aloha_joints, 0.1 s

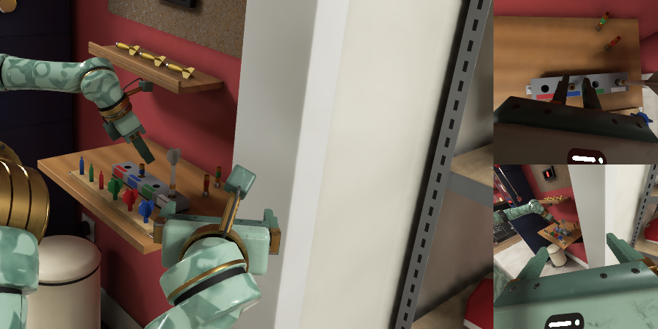R joints -9 38 59 142 -86 81 -54, 367 -302 264, 63 76 -17, 77 -64 0, 110. L joints 84 58 -73 106 -139 79 14, 613 275 82, 49 -14 -86, -24 -97 2, 25. Torso joints 203. Base. Camera -51 -810 616, 61 69 -39, 77 -63 9
[1.469, 1.012, -1.268, 1.855, -2.433, 1.374, 0.237, 0.23, -0.165, 0.664, 1.029, 2.481, -1.496, 1.421, -0.939, 1.00, 0.203, 0.000, 0.000, 0.000]

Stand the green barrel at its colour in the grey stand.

[1.404, 0.994, -1.229, 1.847, -2.486, 1.211, 0.286, 0.23, -0.165, 0.664, 1.030, 2.482, -1.496, 1.421, -0.938, 1.00, 0.203, 0.000, 0.000, 0.000]
